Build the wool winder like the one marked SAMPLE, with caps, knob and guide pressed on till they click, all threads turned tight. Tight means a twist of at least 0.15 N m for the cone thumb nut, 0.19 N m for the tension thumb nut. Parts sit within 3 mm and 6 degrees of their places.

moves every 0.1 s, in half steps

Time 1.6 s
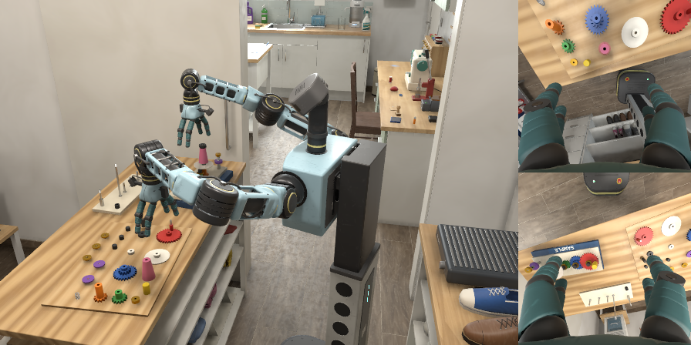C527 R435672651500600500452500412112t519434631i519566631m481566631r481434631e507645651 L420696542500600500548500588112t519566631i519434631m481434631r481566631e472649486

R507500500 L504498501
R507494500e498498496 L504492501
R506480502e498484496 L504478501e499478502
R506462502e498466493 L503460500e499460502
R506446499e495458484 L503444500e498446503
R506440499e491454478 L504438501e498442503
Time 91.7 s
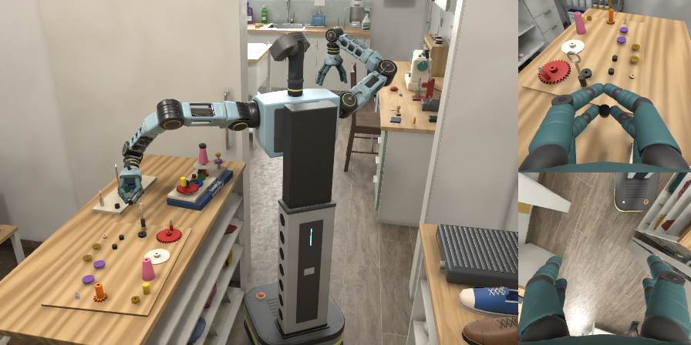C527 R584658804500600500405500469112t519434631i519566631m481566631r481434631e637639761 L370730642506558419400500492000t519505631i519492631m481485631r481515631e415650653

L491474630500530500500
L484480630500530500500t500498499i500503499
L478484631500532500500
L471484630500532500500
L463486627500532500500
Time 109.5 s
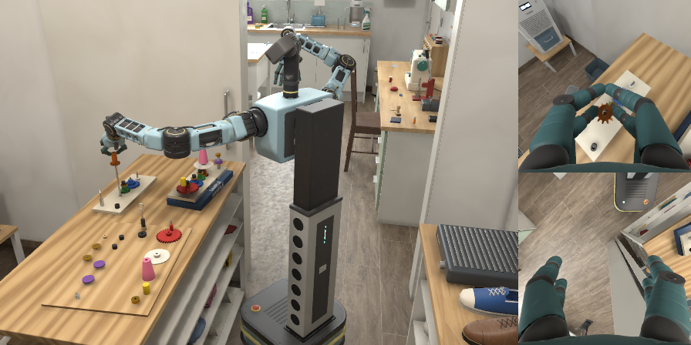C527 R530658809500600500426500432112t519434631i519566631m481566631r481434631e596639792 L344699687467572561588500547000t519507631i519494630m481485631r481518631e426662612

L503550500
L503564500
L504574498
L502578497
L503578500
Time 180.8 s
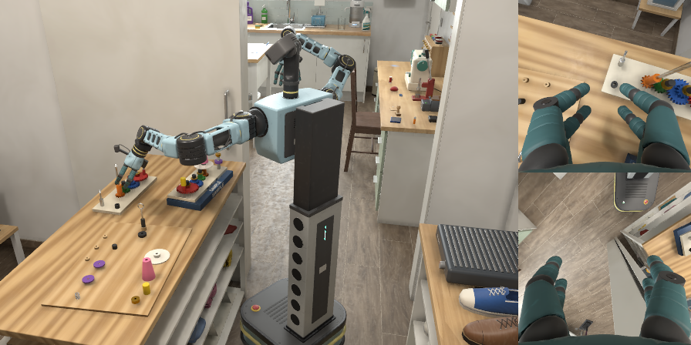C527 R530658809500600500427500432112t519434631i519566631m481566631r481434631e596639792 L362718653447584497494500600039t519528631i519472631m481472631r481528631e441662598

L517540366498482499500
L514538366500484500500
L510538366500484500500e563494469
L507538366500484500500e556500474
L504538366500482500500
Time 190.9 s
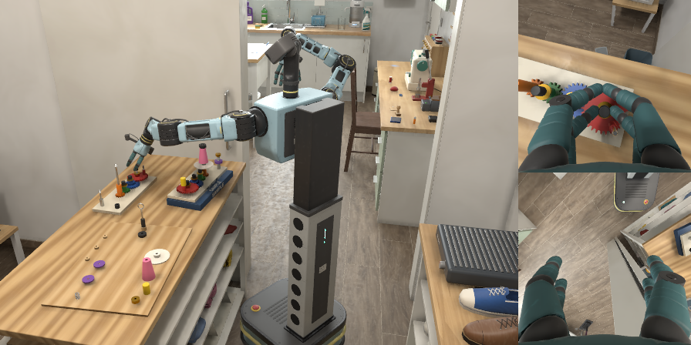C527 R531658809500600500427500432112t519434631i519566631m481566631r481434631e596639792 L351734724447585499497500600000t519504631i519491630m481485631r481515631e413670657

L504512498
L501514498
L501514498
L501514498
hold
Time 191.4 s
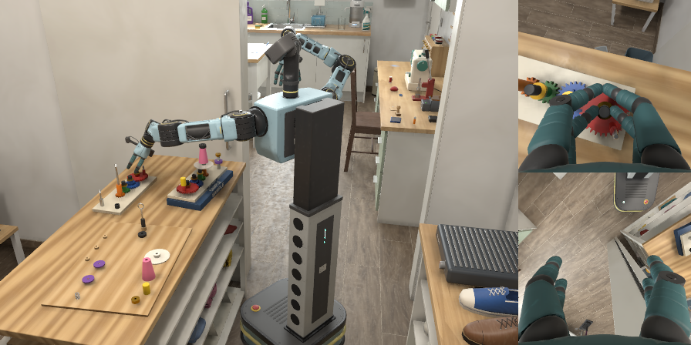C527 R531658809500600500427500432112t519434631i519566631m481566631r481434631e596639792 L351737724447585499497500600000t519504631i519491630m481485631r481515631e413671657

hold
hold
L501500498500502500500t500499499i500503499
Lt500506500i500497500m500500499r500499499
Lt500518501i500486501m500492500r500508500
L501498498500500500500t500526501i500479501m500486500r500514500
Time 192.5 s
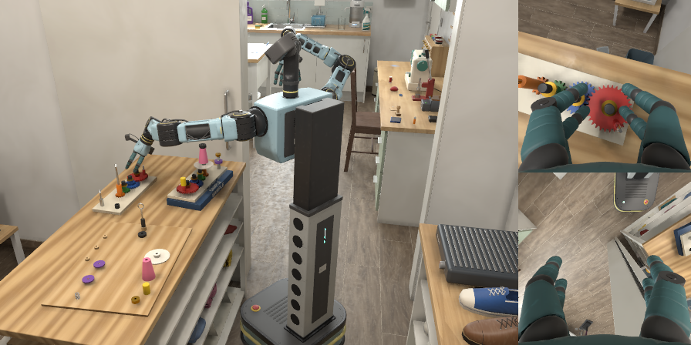C527 R531658809500600500427500432112t519434631i519566631m481566631r481434631e596639792 L352732720447585497494500600045t519531631i519470631m481470631r481530631e413669654

L523446415499476502500t500499499i500501500
L531454391499470502500t500499500
L534464376500464500500t500499500
L536472370499462502500
L537478366499460502500
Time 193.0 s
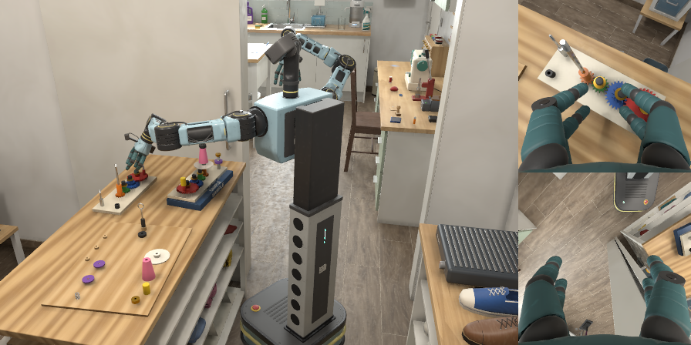C527 R531658809500600500426500432112t519434631i519566631m481566631r481434631e596639792 L359724697447584486473499596043t519530631i519470631m481470631r481530631e415666636

L538484364499460502500
L538486364497460500500
L539486362497460500500
L540484365497460500500
L541484364497460500500
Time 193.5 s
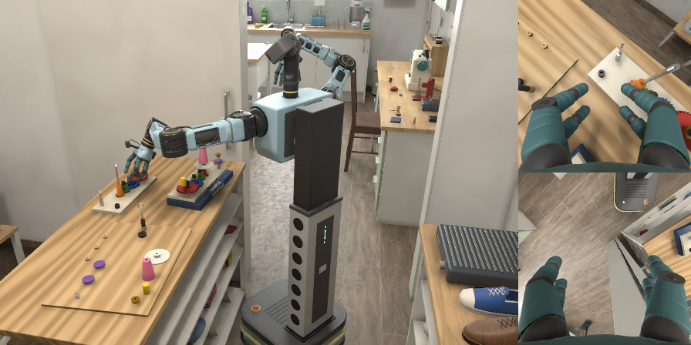C527 R531658809500600500426500432112t519434631i519566631m481566631r481434631e596639792 L367721669452583471447499585043t519530631i519470631m481470631r481530631e423664617

L540484365497458500500
L541486364497458500500
Re500500500 L541486364497460500500e565498431
L540484365497460500500
L540486365497460500500
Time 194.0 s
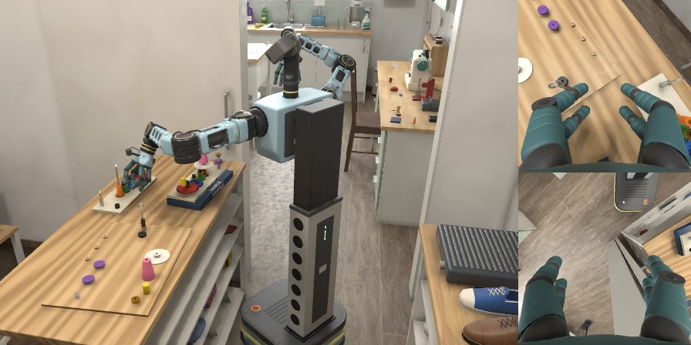C527 R531658809500600500426500432112t519434631i519566631m481566631r481434631e596639792 L375717641462582458425499567043t519530631i519470631m481470631r481530631e436662602

L540490365497460500500
L540494365497460500500
L541500366497460500500e571498458
L541506366497460500500e573500462
L540512368497460500500e568500468
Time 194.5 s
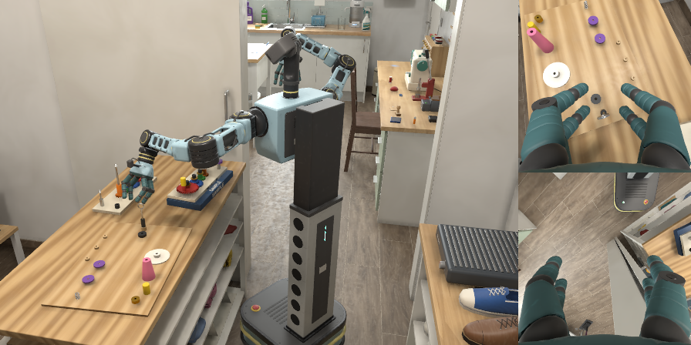C527 R531658809500600500426500432112t519434631i519566631m481566631r481434631e596639792 L383717613475582448410500543043t519530631i519470631m481470631r481530631e452662591

L540516368497460500500e565500473
L540516368497460500500
L540518368497462500500
L542518369497462500500e547494487
L542518369497462500500e543500489
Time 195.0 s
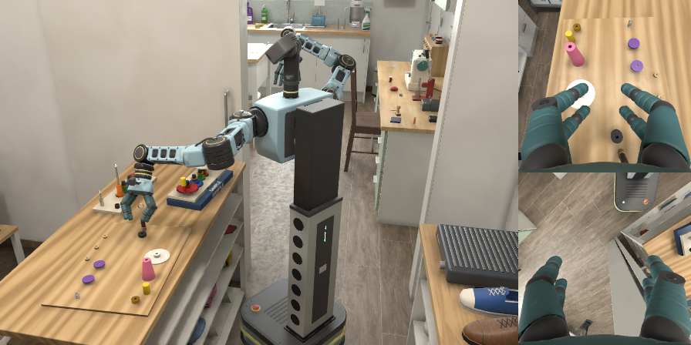C527 R530658809500600500426500432112t519434631i519566631m481566631r481434631e596639792 L391721585491581442401500516043t519530631i519470631m481470631r481530631e464661587

L541518371497462500500e533504492
L539518370497462500500e526504495
L539518370497462500500e518506496
L539518370497460500500e510506497
L539518372497462500500e499512502
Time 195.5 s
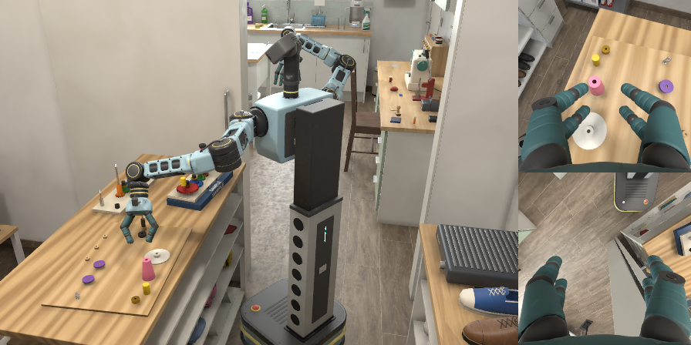C527 R531658808500600500427500432112t519434631i519566631m481566631r481434631e596639792 L400725558508580441401500487043t519530631i519470631m481470631r481530631e470662586

L538522374497462500500
L537530378496464499500
L534538386496466499500
L528544401497472500500
L522546419497478500500e464534511
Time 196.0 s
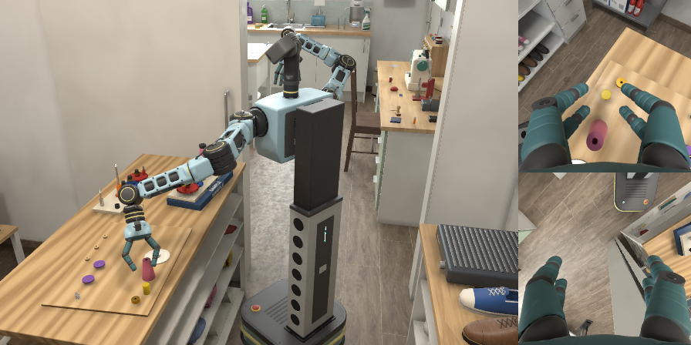C527 R530658808500600500427500432112t519434631i519566631m481566631r481434631e596639792 L408733534523579444407501463043t519530631i519470631m481470631r481530631e465665587

L516538445497484500500e472528511
L512526464497490500500
L504514481
hold
hold
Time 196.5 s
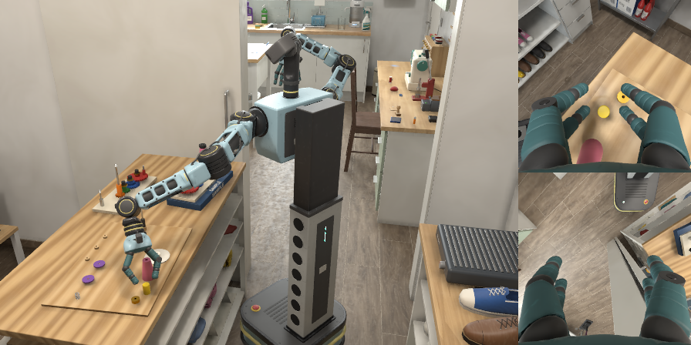C527 R530658808500600500427500432112t519434631i519566631m481566631r481434631e596639792 L409738527526579444409500458043t519530631i519470631m481470631r481530631e460669588

hold
L502498501
hold
L502502501t500495500i500505500m500505500r500495500
L500512503
L500524503t500495500i500505500m500505500
L500534503t500495500i500505500m500505500r500495500
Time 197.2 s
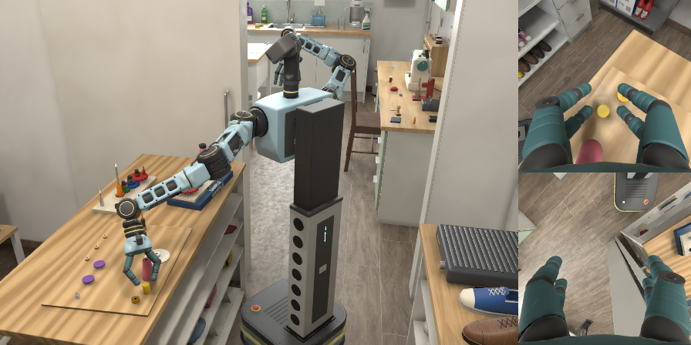C527 R531658808500600500427500432112t519434631i519566631m481566631r481434631e596639792 L409740528526579444409500458034t519525631i519475631m481475631r481526631e460670589

L500536503t500495500i500505500m500505500r500495500
L500530503t500495500i500505500m500505500
L502518501502498501500t500495500i500505500m500505500r500496500
Lt500495500i500505500m500505500r500496500
Lt500495500i500505500m500505500r500496500
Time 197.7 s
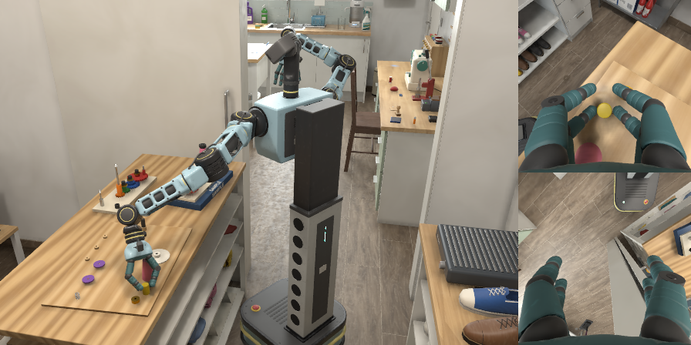C527 R530658808500600500426500432112t519434631i519566631m481566631r481434631e596639792 L409745528526579445410500457019t519517631i519482631m481482631r481520631e458672590

L503500500t500495500i500505500m500505500r500496500
Lt500495500i500505500m500505500r500496500
Lt500495500i500505500m500499500r500501500
Lt500495500i500505500m500499500r500501500
Lt500495500i500505500
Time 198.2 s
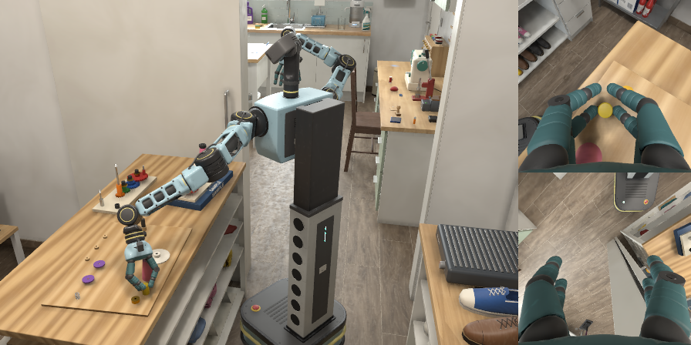C527 R530658808500600500426500432112t519434631i519566631m481566631r481434631e596639792 L409745528526579445410500457005t519510631i519489631m481483631r481520631e458672590

Lt500494500i500505500
Li500505500
Li500505500
Lt500497498i500504498m500506498r500495498
L502494501t500496498i500506497m500508498r500493498
L502488501t500498499i500504499m500503500r500498500
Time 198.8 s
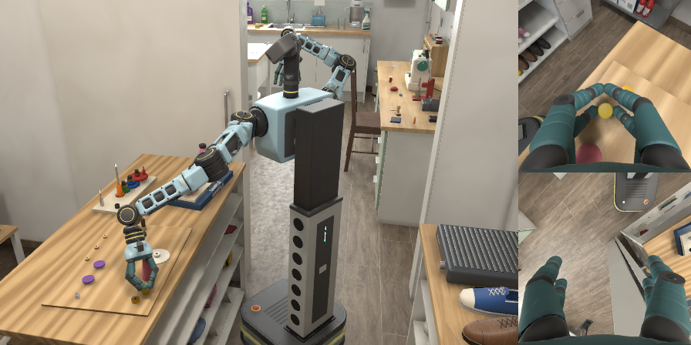C527 R530658808500600500426500432112t519434631i519566631m481566631r481434631e596639792 L409745528526579445410500457000t519505631i519493631m481484631r481519631e458672590

L503478500t500496499i500506498m500504499r500496499
L503470500r500495499
L503466500m500505498
L502468501t500496498e515490496
L502476501
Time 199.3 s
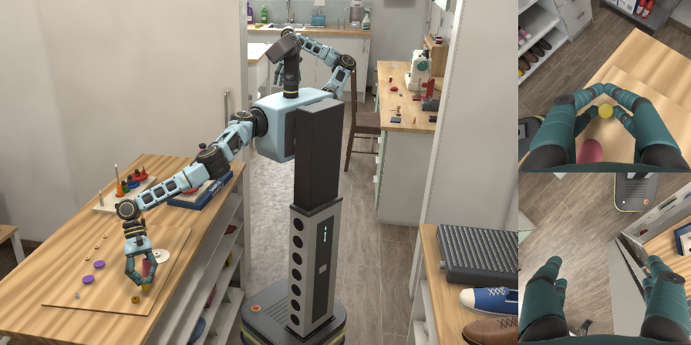C527 R530658808500600500426500432112t519434631i519566631m481566631r481434631e596639792 L409740528526579445410500457000t519505631i519493631m481484631r481519631e459670589

hold
Lt500497498
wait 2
Li500505497
Lt500497499
L503498502
hold
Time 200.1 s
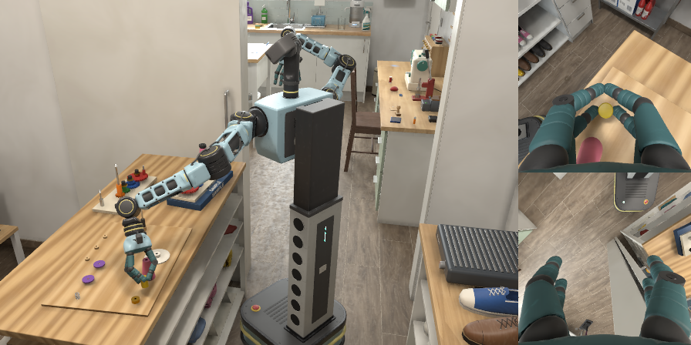C527 R530658808500600500426500432112t519434631i519566631m481566631r481434631e596639792 L409738528526579445410500457000t519505631i519493631m481485631r481519631e460669588

hold
Li500504498
hold
Lt500498498
hold
L500494503500502500500
L498484509t500498499
L496468522500506500500
L494446535499508502500
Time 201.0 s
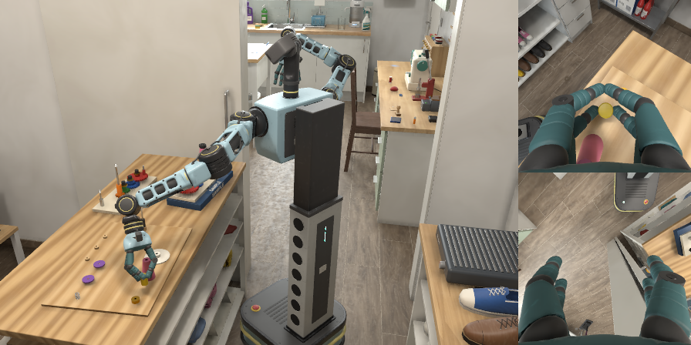C527 R530658808500600500426500432112t519434631i519566631m481566631r481434631e596639792 L409736530526579444409500458000t519506630i519493630m481485631r481519631e461668588

L488434556500512500500
L483428574500518500500e537470490
L477436595500522500500e532478491
L472450609500526500500
L471464617498528499500
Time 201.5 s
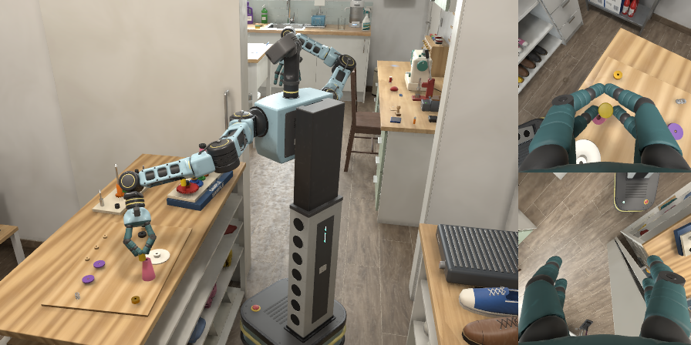C527 R531658808500600500426500432112t519434631i519566631m481566631r481434631e596639792 L405724543519579442405499469000t519506630i519493630m481485631r481519631e468662586

L469472623501528498500
L469476626501528498500e492496501
L468478628501528498500
L468480628500530500500
L468480628500530500500
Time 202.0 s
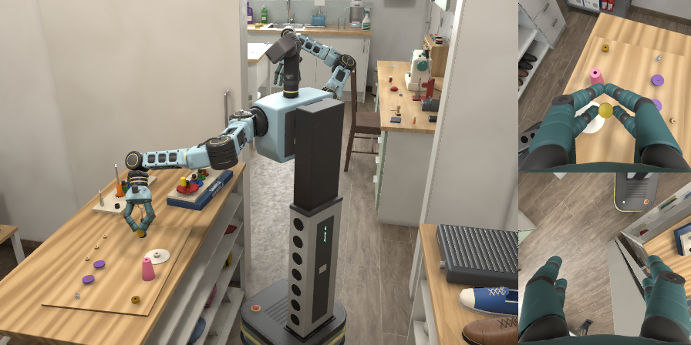C527 R530658808500600500427500432112t519434631i519566631m481566631r481434631e596639792 L397718571505578438400500491000t519506630i519493630m481485631r481519631e467660586

L469480629503530500500e460504510
L469480629503530500500e452508514
L468478628503530500500
L468478628500530500500e438490524
L468480628500528500500i500503498e433490527
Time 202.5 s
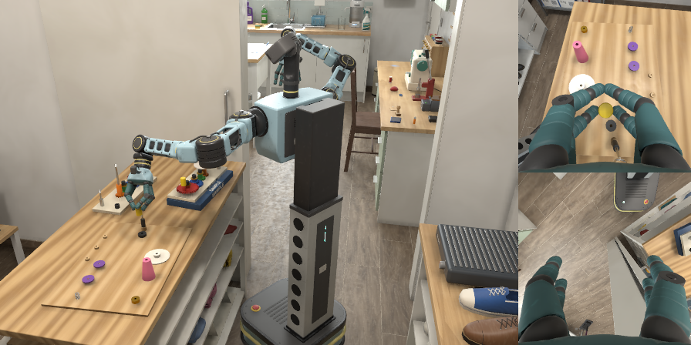C527 R530658809500600500426500432112t519434631i519566631m481566631r481434631e596639792 L389714598492579439401500513000t519506630i519493630m481485631r481519631e457660589

L468484628501528498500
L468488628501530498500t500498499
L469494626501530498500i500503499
L469498626502530501500
L471502627502530501500
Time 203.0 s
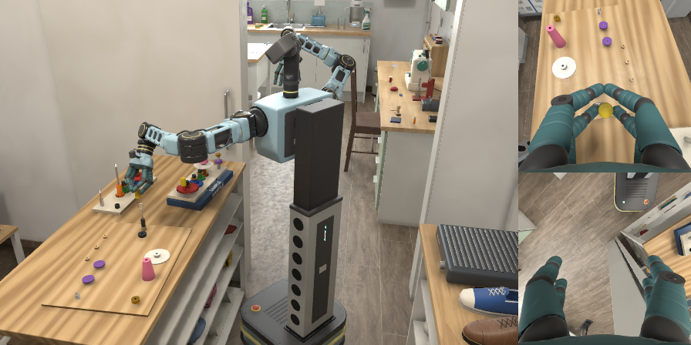C527 R530658809500600500427500432112t519434631i519566631m481566631r481434631e596639792 L382712622481579441405500532000t519506630i519493630m481485631r481519631e441660598

L468504628502530501500
L468506628502530501500
L468506628502530501500
L469506629500530500500
L469506629500532500500
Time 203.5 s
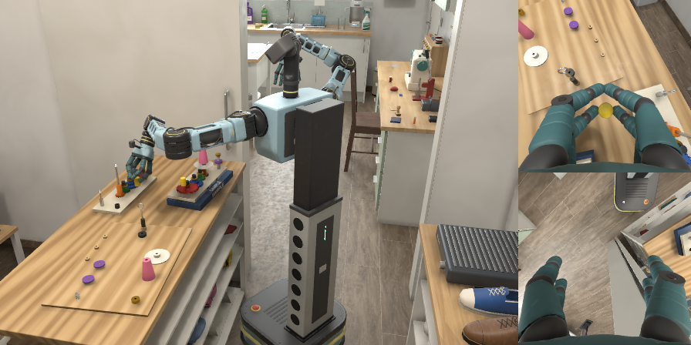C527 R530658809500600500427500432112t519434631i519566631m481566631r481434631e596639792 L374713652467579448415500553000t519506630i519493630m481485631r481519631e426663613

L469506629500532500500e446512587
L471504627502532501500e452508592
L469504626502530501500e460504592
L468504628502530501500
L468504628502530501500
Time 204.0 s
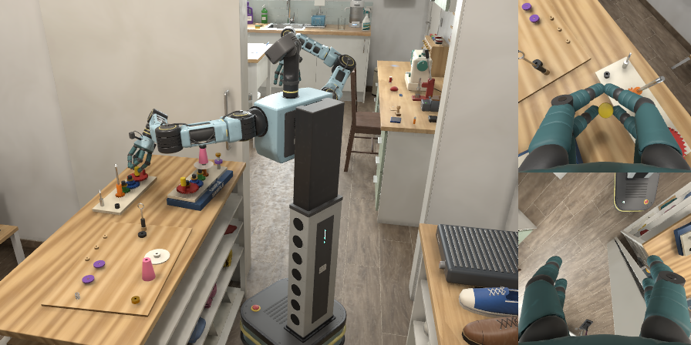C527 R531658809500600500427500432112t519434631i519566631m481566631r481434631e596639792 L367714679457579456429501570000t519506630i519493630m481485631r481519631e416665632

L468506628502532501500
L468506628502532501500i500504499
L469510623502532501500
L471516620502530501500
L474522610502528501500
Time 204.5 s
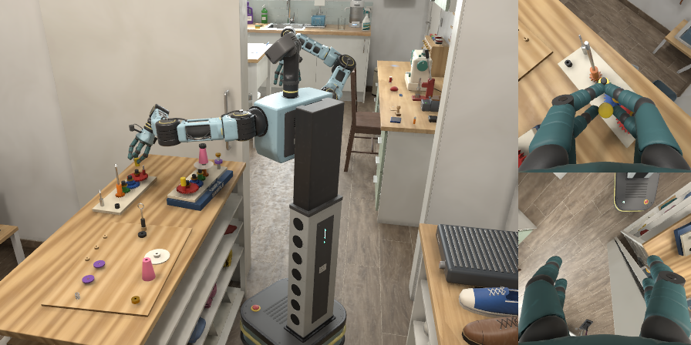C527 R531658809500600500427500432112t519434631i519566631m481566631r481434631e596639792 L359717706449579466446501584000t519506630i519493630m481485631r481519631e412667653

L477528595502524501500
L481526573502518501500
L486522549502514501500
L490514527
hold
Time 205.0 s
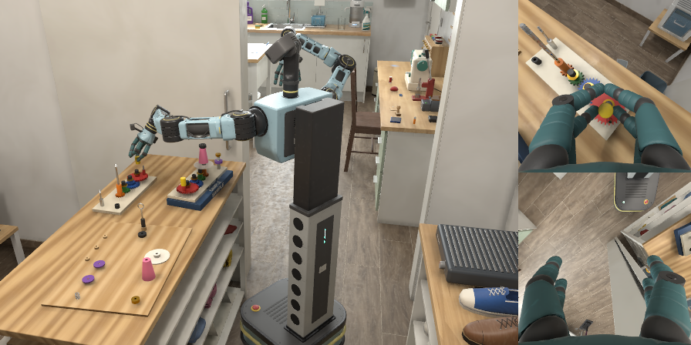C527 R531658809500600500427500432112t519434631i519566631m481566631r481434631e596639792 L355722722445579473456501590000t519506630i519493631m481485631r481519631e414669666

L499500502
hold
hold
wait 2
L501498496
hold
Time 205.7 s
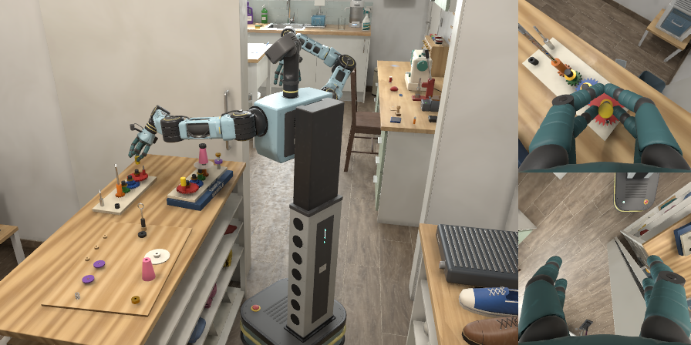C527 R531658809500600500426500432112t519434631i519566631m481566631r481434631e596639792 L355722722445579474457500590000t519506630i519493631m481485631r481519631e414669666

hold
hold
hold
hold
hold
Li500503498
hold
hold
Li500503499
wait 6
L508502503502500501500
L516506509
L524512515
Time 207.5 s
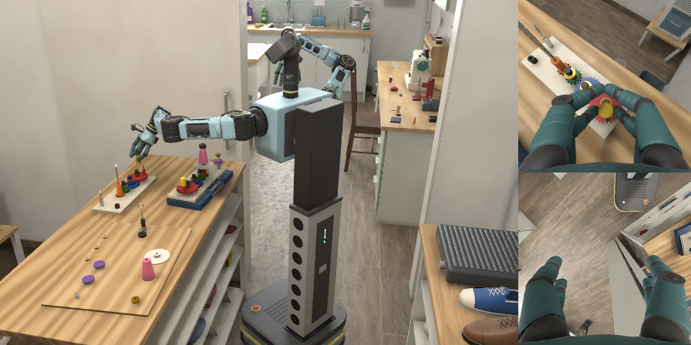C527 R531658809500600500426500432112t519434631i519566631m481566631r481434631e596639792 L356723723445579474457500590000t519506630i519493630m481485631r481519631e414669666

L529514519
L524514515
L516514509
L509514502
L504514498
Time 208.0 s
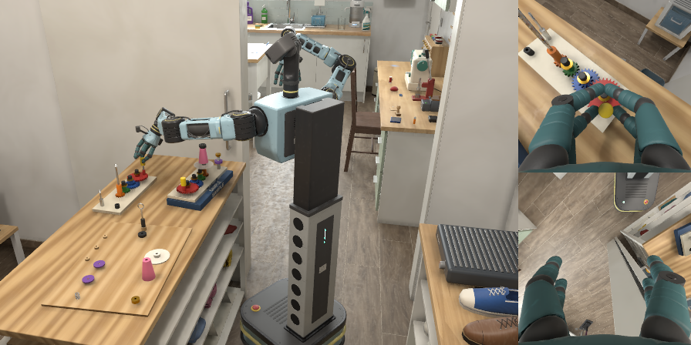C527 R531658809500600500427500432112t519434631i519566631m481566631r481434631e596639792 L360726726444579474457500590000t519506630i519493630m481485631r481519631e414671668

L502520497
L500526497
L500526497
L500522497
L501514498
